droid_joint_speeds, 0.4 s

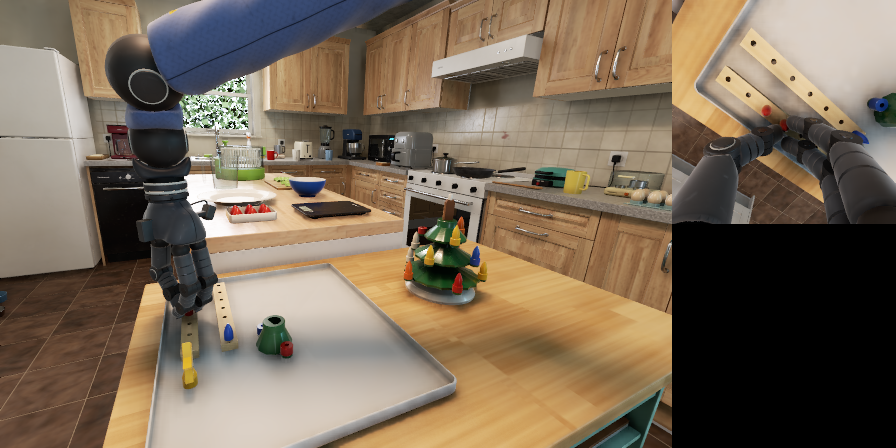R joints 105 -3 -128 68 -60 29 -34, 887 114 44, -3 -3 -100, -95 -30 3, 0, tips 0 -12 176, 15 12 179, -15 7 176. Torso joints 663. Base. Camera 370 261 318, 69 -67 -26, -69 -72 3

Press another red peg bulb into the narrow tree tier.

[0.01, 0.00, 0.00, 0.00, -0.01, 0.01, 0.00, 1.00, 0.000, 0.000, 0.000, 0.000, -0.003, -0.001, 0.000, 0.000, 0.000, 0.000, 0.000, 0.000, 0.000]
